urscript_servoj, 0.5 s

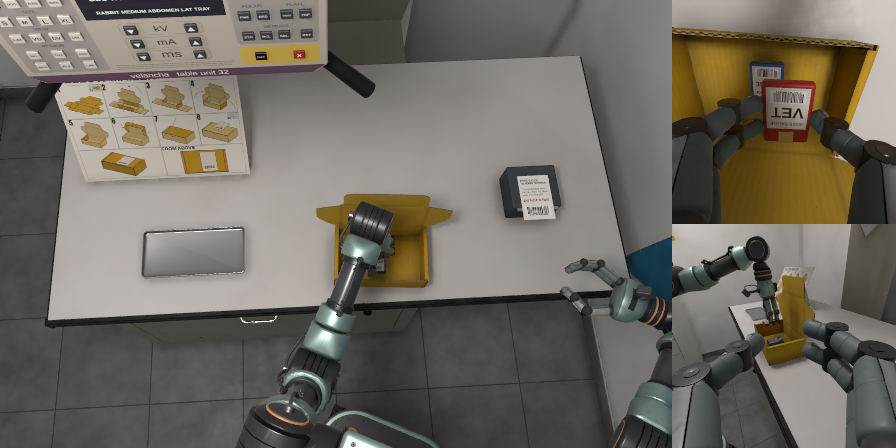R joints 40 16 35 99 -103 -14, 581 -171 1034, 0 100 0, 100 0 -1, 33, tips 0 -26 146, 12 24 147, -12 24 147. L joints 18 1 91 2 -105 -68, 524 245 903, 7 0 -100, -37 93 -3, 39, tips 0 31 145, 12 -26 146, -12 -25 146. Torso joints 811. Base. Camera 115 171 2234, 31 12 -94, 37 -93 1
servoj([0.6938, 0.2833, 0.6035, 1.7306, -1.8022, -0.2516]) # right
rq_move(188) # right
set_thumb([0.000, -0.026, 0.146]) # right
set_index([0.012, 0.024, 0.147]) # right
set_middle([-0.012, 0.024, 0.147]) # right
servoj([0.3086, 0.0238, 1.5930, 0.0278, -1.8283, -1.1908]) # left
rq_move(176) # left
set_thumb([0.000, 0.031, 0.145]) # left
set_index([0.012, -0.026, 0.146]) # left
set_middle([-0.012, -0.025, 0.146]) # left
set_torso([0.811])
set_base([0.000, 0.000, 0.0000])

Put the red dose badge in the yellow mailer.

servoj([0.6949, 0.2838, 0.6008, 1.7305, -1.8034, -0.2531]) # right
rq_move(189) # right
set_thumb([0.000, -0.025, 0.145]) # right
servoj([0.3389, -0.0539, 1.5467, -0.0498, -1.8093, -1.1904]) # left
rq_move(206) # left
set_thumb([0.000, 0.021, 0.143]) # left
set_index([0.012, -0.018, 0.144]) # left
set_middle([-0.012, -0.018, 0.145]) # left
set_base([0.000, 0.000, 0.0001])
